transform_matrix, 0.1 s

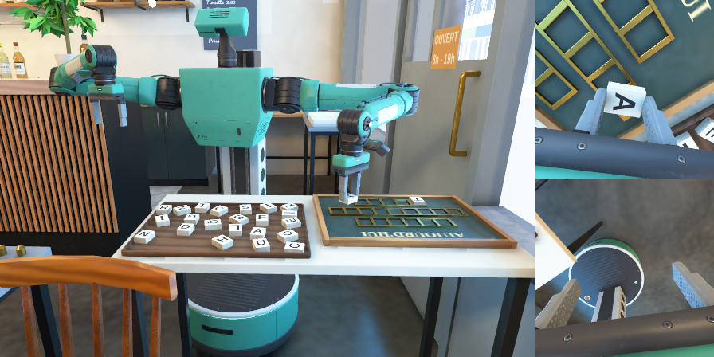R 386 -299 255, 0 0 -100, -18 -98 0, 110. L 416 502 74, 1 0 -100, 82 -57 1, 43. Base. Camera 1423 530 429, -92 -25 -30, -26 97 -1
right matrix: 0.983 -0.184 0.000 0.386 -0.184 -0.983 0.003 -0.299 0.000 -0.003 -1.000 0.255; gripper: 0.110
left matrix: 0.571 0.821 0.010 0.416 0.821 -0.571 0.001 0.502 0.006 0.008 -1.000 0.074; gripper: 0.043
base: 0.000 0.000 0.000

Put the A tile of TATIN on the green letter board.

right matrix: 0.983 -0.184 0.000 0.387 -0.184 -0.983 0.003 -0.299 -0.001 -0.003 -1.000 0.255
left matrix: 0.364 0.931 0.008 0.380 0.931 -0.364 0.002 0.548 0.005 0.007 -1.000 0.074; gripper: 0.034
